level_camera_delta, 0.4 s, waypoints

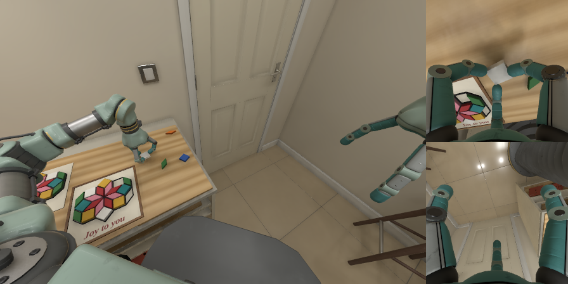R 337 226 170, 0 100 0, -96 0 27, 142, tips 0 -82 147, 71 41 147, -71 41 147. L -308 477 423, 0 100 0, 77 0 64, 36, tips 0 26 133, 22 -13 133, -22 -13 133. Base. Camera 524, 0 68 73, 100 0 0

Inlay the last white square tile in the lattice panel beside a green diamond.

R500500500 L448497417499514500485t500498499i497501499m504502499 B500500500
